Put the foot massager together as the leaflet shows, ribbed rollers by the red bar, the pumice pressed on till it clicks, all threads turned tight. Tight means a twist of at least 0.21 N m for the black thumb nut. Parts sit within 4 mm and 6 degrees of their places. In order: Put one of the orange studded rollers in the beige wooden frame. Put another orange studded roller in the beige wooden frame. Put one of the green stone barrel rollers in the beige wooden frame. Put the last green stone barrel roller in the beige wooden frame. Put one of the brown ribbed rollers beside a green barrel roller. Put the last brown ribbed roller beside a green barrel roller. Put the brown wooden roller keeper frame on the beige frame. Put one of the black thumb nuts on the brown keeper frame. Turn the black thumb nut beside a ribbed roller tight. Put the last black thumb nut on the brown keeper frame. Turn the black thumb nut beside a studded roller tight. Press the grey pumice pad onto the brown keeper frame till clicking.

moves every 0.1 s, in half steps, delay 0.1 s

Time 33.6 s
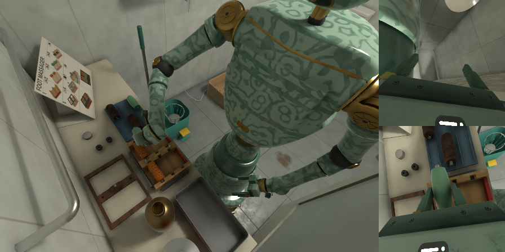C556 R452690358456581537578515561043e477630408 L574748324426565517451465420110e652651324

R583496426501502509500
R585498425501502509500e537508414
R583504426501502509500e529486406
R574512434500500507500e531482413
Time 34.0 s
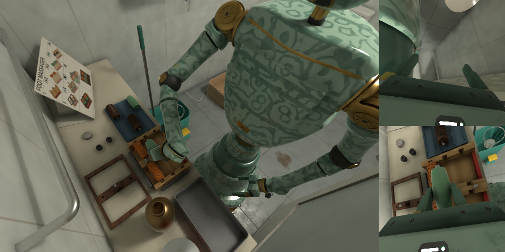C556 R469690342451578539578519560043e485634391 L574748324426565517451464420110e652652323

R548528456499500506500e536498445
R523542480
R507530496
hold
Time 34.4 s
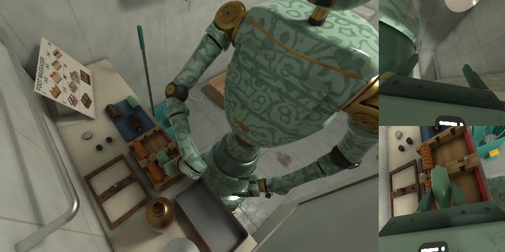C556 R480696332448576540577523559043e492633377 L574748324426565517451465420110e652652323

hold
hold
hold
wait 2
R503506501
